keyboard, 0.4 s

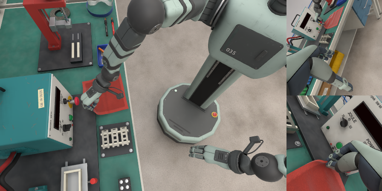R -208 706 257, -16 98 -14, -80 -21 -56, 0, tips 13 31 105, 20 40 105, 6 40 106, -8 36 47. L 248 640 57, -1 100 1, 94 1 -35, 81, tips 13 10 103, 18 -89 104, 3 -89 105, -11 -90 102. Camera 760, 3 91 41, 100 -3 0

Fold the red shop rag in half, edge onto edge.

R> a10 f18 s12 k1 q3 j1
